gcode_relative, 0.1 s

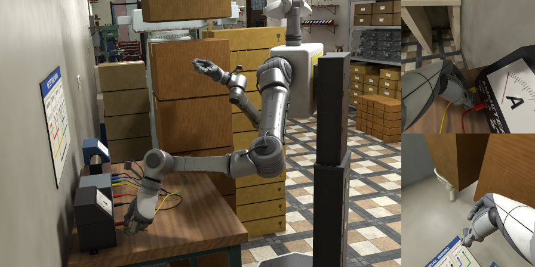R 500 21 460, 39 90 22, 78 -44 45, 12, tips 16 31 122, 18 71 124, 7 47 80, -11 43 71. L 384 787 41, 64 7 -77, 58 -70 42, 0, tips 18 -39 122, 19 -61 124, 7 -48 69, -11 -46 61. Base. Camera -372 1701 656, 44 -86 -27, -89 -44 -6

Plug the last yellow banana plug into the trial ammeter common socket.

T1 G91 G1 X0.0 Y0.0 Z0.0 A0.0 B0.0 C0.0 S11.8
T2 G91 G1 X0.8 Y0.2 Z0.4 A0.0 B0.0 C0.0 S0.5
